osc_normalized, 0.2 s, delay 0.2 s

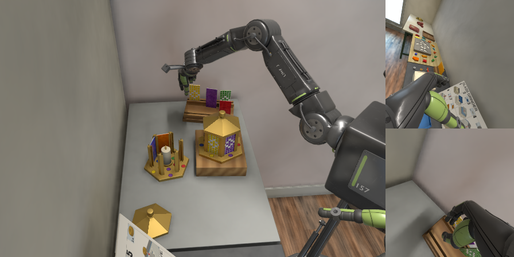R -4 -824 159, -3 1 -100, -51 -86 0, 23, tips 15 28 125, 24 66 126, 6 66 126, -10 40 66, -21 40 59. L 458 1 477, 60 -71 -38, -71 -69 16, 96, tips 15 12 123, 21 -106 124, 4 -106 125, -13 -107 122, -28 -104 102. Base. Camera 832 53 985, -54 -54 -65, -71 71 0

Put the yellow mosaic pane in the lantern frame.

[-0.212, -0.080, -0.039, -0.064, -0.068, -0.209, 0.51, 0.000, 0.000, 0.000, 0.000, 0.000, 0.000, 0.000, 0.000, 0.000, 0.000, 0.000, 0.000, 0.000, 0.000, 0.000, -0.002, -0.001, 0.001, 0.000, 0.000, 0.000, -1.00, 0.000, 0.000, 0.000, 0.000, 0.000, 0.000, 0.000, 0.000, 0.000, 0.000, 0.000, 0.000, 0.000, 0.000, 0.000, 0.000, 0.000, 0.000]
